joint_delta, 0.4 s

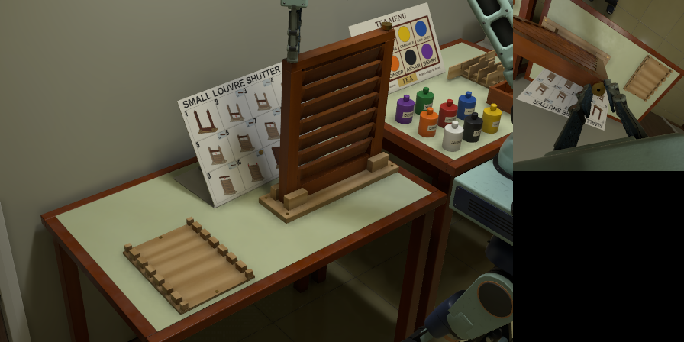R joints -20 32 11 64 -6 85 -15, 541 249 454, 1 0 -100, -70 71 -1, 28. Torso joints 387. Base. Camera -685 1302 1169, 66 -51 -55, -61 -80 1

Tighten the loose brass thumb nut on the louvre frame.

R498499496501503499518484 B500500500
